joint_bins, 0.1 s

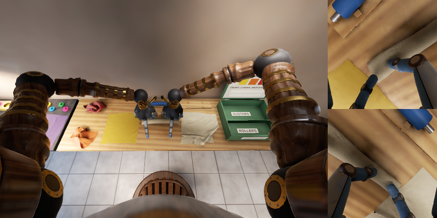R joints 25 88 -127 108 -112 56 8, 577 -58 53, 9 1 -100, -11 -99 -2, 40, tips 0 -29 178, 146 0 157, 0 30 179, -146 0 158. L joints 39 80 -121 111 -117 65 -2, 574 126 52, 8 -1 -100, 10 -99 2, 38, tips 0 29 178, 146 0 157, 0 -29 179, -146 0 157. Torso joints 459. Base. Head 0 56. Camera 108 1 871, 56 0 -83, 0 -100 0

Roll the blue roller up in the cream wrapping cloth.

128 128 128 127 129 128 126 53 128 128 128 128 128 128 128 128 128 128 128 128 128 128 128 127 128 128 127 54 128 128 128 128 128 128 128 128 128 128 128 128 128 128 128 128 128 128
